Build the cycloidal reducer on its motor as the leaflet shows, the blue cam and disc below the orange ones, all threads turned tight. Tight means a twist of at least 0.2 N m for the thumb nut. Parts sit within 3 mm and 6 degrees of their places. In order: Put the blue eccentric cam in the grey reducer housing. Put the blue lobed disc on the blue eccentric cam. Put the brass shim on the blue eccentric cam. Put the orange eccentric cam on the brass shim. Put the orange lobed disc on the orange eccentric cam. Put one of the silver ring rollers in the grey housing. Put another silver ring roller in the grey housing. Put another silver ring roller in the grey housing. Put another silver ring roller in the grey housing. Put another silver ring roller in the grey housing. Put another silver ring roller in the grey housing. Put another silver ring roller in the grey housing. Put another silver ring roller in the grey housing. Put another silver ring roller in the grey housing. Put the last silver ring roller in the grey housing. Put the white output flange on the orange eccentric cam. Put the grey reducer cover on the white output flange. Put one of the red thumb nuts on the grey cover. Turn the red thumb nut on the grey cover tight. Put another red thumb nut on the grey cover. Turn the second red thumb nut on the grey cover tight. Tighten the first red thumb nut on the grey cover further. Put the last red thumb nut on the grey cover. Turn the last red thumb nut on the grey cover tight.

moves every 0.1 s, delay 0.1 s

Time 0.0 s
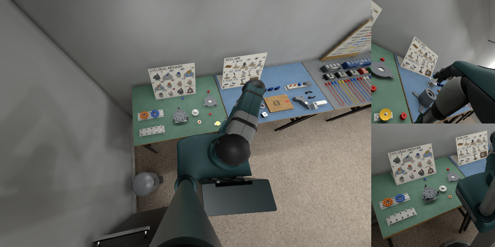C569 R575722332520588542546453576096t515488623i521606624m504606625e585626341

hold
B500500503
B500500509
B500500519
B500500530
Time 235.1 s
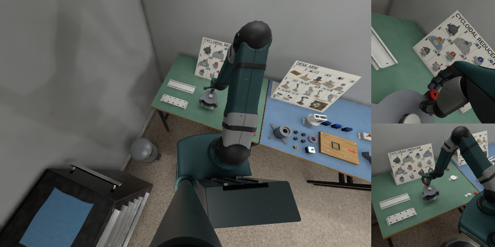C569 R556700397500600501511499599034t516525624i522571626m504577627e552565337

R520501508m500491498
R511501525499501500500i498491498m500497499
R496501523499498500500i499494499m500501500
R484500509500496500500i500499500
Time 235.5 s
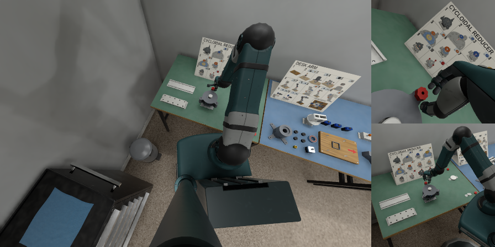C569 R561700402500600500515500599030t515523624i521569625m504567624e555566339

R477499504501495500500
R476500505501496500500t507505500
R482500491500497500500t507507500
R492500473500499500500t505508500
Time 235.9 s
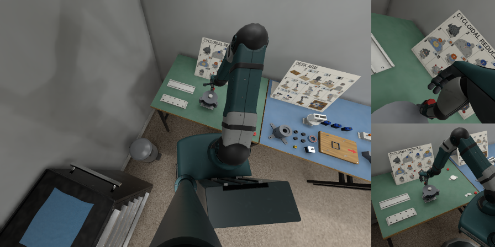C569 R553700404500600500509500600032t515522624i521569625m504569625e552567339

R506499475500502500500t500502500
R517500490500504500500t499499500
R524502495499506500500t498498500
R526501494499506500500m499489498
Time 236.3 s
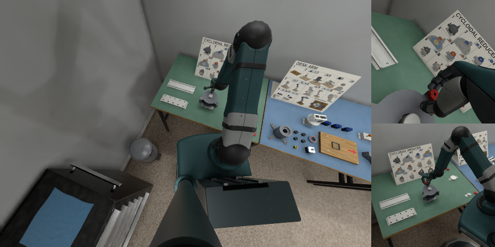C569 R556700397500600501511499599033t516525624i522570626m504577627e552565337

R521501508m500490498
R511501525i498491499m500497499
R496500523500498500500i499494499m500501500
R483500509500496500500i500499500m500503501
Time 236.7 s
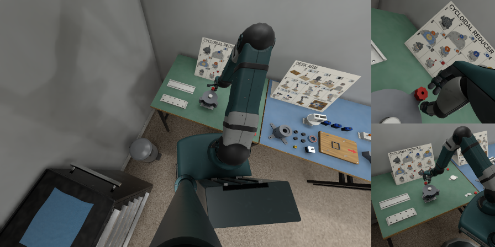C569 R561700403500600500515500599029t515524625i521569625m504567624e555566339

R477499503501495500500
R476500505501496500500t506505500
R482500491501497500500t507507500i500501500
R492500473500499500500t505507499
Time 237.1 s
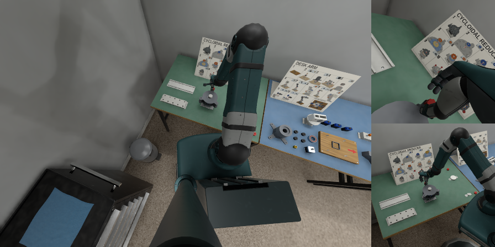C569 R553700404500600500509500600032t514522625i521569625m504569625e552567339

R506499475500502500500t501502500
R518500491500504500500t499499500
R524502495499506500500t498498500m500492498
R526501494499506500500m499489497
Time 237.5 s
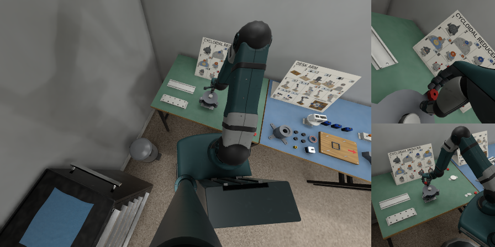C569 R556700397500600501511499599034t516525624i521571626m504576627e552565338

R520500508m500491497
R511501525i499491499m500497499
R497501523500498500500i499493499m500501501
R484500509500496500500i500499500m500502501
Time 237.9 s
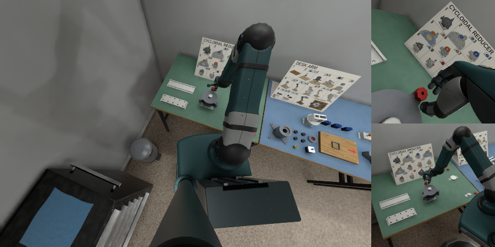C569 R561700403500600500515500599030t515524624i521569625m504567624e555566339

R477499504500495500500m500502501
R476500504501495500500t507504500
R481500490t510507500
R490500473t507508500
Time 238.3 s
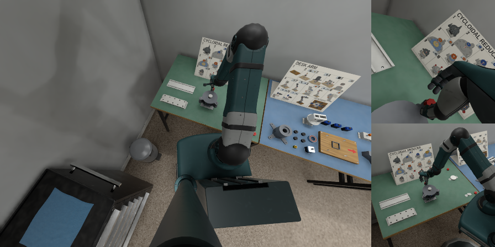C569 R553700404500600500508500600033t514521625i521569625m504569625e552567340

R506499476500502501500t501502500
R518499491500504500500t498500500
R525501495499506500500t498499500m499493498
R527501494499506500500m499490497
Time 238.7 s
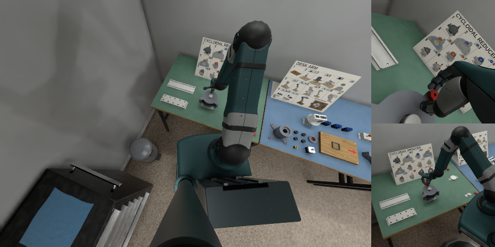C569 R556700397500600501511499599033t516525624i521569625m505577627e552565337

R524501508t499499500m499489497
R518501525i496493499
R500501523500499500500i498493499m500499500
R483500509500497500500i500498500m500503501
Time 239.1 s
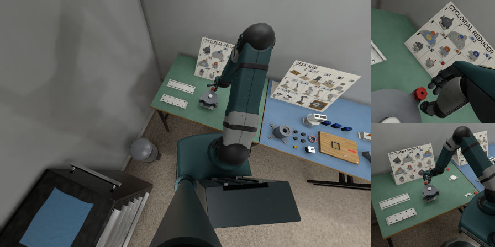C569 R561700403500600500515500599029t515524624i521570626m504566624e555566339

R475499503500495500500t502501500i501500500
R476500503500495500500t509502500i500501500
R480500490t515504501i500501500
R489500474t514509500
